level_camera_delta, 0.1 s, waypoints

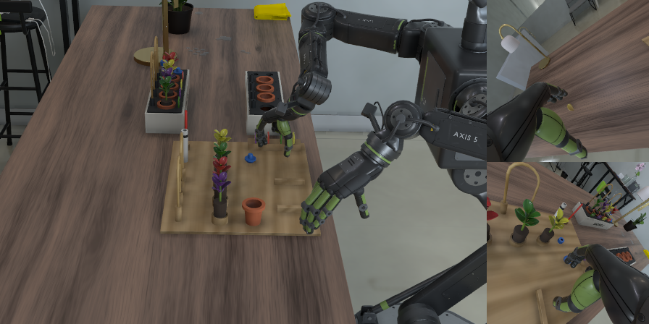R 107 902 1700, 1 100 2, -74 0 68, 67, tips 15 6 124, 24 87 125, 6 88 125, -10 40 66, -21 39 59. L 191 750 1143, 0 100 0, 96 0 28, 96, tips 15 12 123, 21 -106 124, 4 -106 125, -13 -107 122, -28 -104 102. Base. Camera 1008, 1 49 87, 100 -3 0

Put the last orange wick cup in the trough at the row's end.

R486503396500504499501t500500500i500500500m500500500r500500500l500500499 L501500501500500500500 B500500500
